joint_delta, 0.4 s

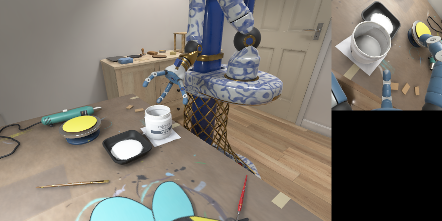R joints 135 28 29 146 -23 -40 74, 18 -447 133, 15 -79 -59, -97 -23 7, 135, tips 0 -112 126, 61 35 146, -39 22 146. Torso joints 504. Camera 572 -790 400, -74 49 -45, 57 82 -3

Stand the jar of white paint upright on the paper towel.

R559402554499424574615500i500500500m500500500
